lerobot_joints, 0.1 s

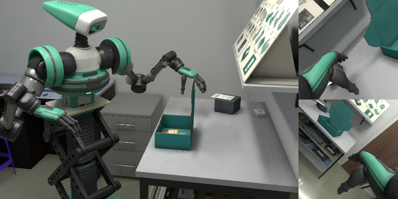R joints 8 37 34 119 82 -99 -37, 401 -351 140, 15 15 -98, 65 73 21, 96, tips 15 -12 123, 21 101 126, 4 106 125, -12 107 122, -28 104 103. L joints -13 40 42 138 43 -83 19, 399 426 142, 22 5 -98, -94 -25 -22, 96, tips 15 12 123, 21 -106 124, 3 -106 126, -13 -107 121, -28 -103 103. Torso joints 257. Base. Camera 1421 -927 636, -67 68 -30, 71 70 -1
{"right_j1.pos": 7.5, "right_j2.pos": 37.4, "right_j3.pos": 34.4, "right_j4.pos": 118.9, "right_j5.pos": 82.3, "right_j6.pos": -98.6, "right_j7.pos": -37.3, "right_grip.pos": 100, "right_thumb_x.pos": 15.0, "right_thumb_y.pos": -12.3, "right_thumb_z.pos": 123.0, "right_index_x.pos": 21.1, "right_index_y.pos": 101.4, "right_index_z.pos": 125.6, "right_middle_x.pos": 4.3, "right_middle_y.pos": 106.5, "right_middle_z.pos": 125.4, "right_ring_x.pos": -12.5, "right_ring_y.pos": 107.0, "right_ring_z.pos": 121.7, "right_little_x.pos": -28.4, "right_little_y.pos": 103.9, "right_little_z.pos": 102.6, "left_j1.pos": -13.0, "left_j2.pos": 40.4, "left_j3.pos": 41.6, "left_j4.pos": 137.6, "left_j5.pos": 42.7, "left_j6.pos": -83.0, "left_j7.pos": 19.2, "left_grip.pos": 100, "left_thumb_x.pos": 14.7, "left_thumb_y.pos": 12.1, "left_thumb_z.pos": 123.0, "left_index_x.pos": 21.1, "left_index_y.pos": -105.8, "left_index_z.pos": 124.2, "left_middle_x.pos": 3.5, "left_middle_y.pos": -106.3, "left_middle_z.pos": 125.8, "left_ring_x.pos": -12.7, "left_ring_y.pos": -106.6, "left_ring_z.pos": 121.4, "left_little_x.pos": -27.6, "left_little_y.pos": -103.0, "left_little_z.pos": 103.0, "t1.pos": 257.0, "forward.pos": 0.0, "left.pos": 0.0, "turn_left.pos": 0.0}

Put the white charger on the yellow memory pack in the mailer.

{"right_j1.pos": 7.7, "right_j2.pos": 37.5, "right_j3.pos": 34.2, "right_j4.pos": 118.4, "right_j5.pos": 82.2, "right_j6.pos": -98.5, "right_j7.pos": -37.5, "right_grip.pos": 100, "right_thumb_x.pos": 15.2, "right_thumb_y.pos": -12.2, "right_thumb_z.pos": 122.8, "right_index_x.pos": 21.3, "right_index_y.pos": 105.7, "right_index_z.pos": 123.8, "right_middle_x.pos": 4.2, "right_middle_y.pos": 105.7, "right_middle_z.pos": 125.6, "right_ring_x.pos": -12.4, "right_ring_y.pos": 106.8, "right_ring_z.pos": 121.5, "right_little_x.pos": -28.4, "right_little_y.pos": 104.0, "right_little_z.pos": 102.5, "left_j1.pos": -12.7, "left_j2.pos": 40.8, "left_j3.pos": 41.1, "left_j4.pos": 137.5, "left_j5.pos": 42.4, "left_j6.pos": -83.0, "left_j7.pos": 19.6, "left_grip.pos": 100, "left_thumb_x.pos": 14.8, "left_thumb_y.pos": 12.1, "left_thumb_z.pos": 123.1, "left_index_x.pos": 21.1, "left_index_y.pos": -105.8, "left_index_z.pos": 124.2, "left_middle_x.pos": 3.5, "left_middle_y.pos": -106.5, "left_middle_z.pos": 125.7, "left_ring_x.pos": -12.6, "left_ring_y.pos": -105.9, "left_ring_z.pos": 121.3, "left_little_x.pos": -27.8, "left_little_y.pos": -104.9, "left_little_z.pos": 102.6, "t1.pos": 257.0, "forward.pos": -14.6, "left.pos": 35.0, "turn_left.pos": -5.4}
